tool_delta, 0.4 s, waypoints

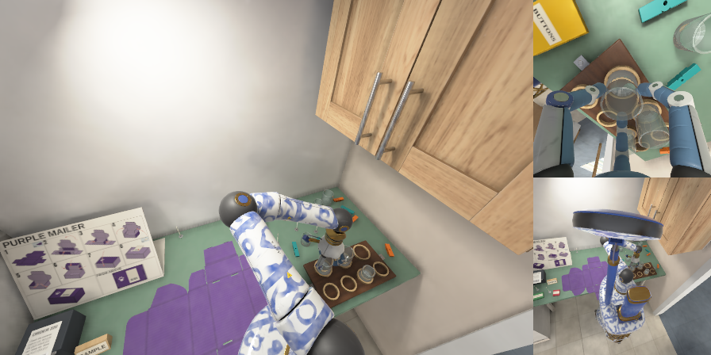R 232 747 385, 1 100 -1, 72 0 70, 52, tips 0 -34 146, 29 17 146, -30 17 146. Base. Head -14 40. Camera 1607, 0 64 77, 100 0 0

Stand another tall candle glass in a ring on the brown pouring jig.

R500500499501502500505t500497500i502502500m499501500 B500500500
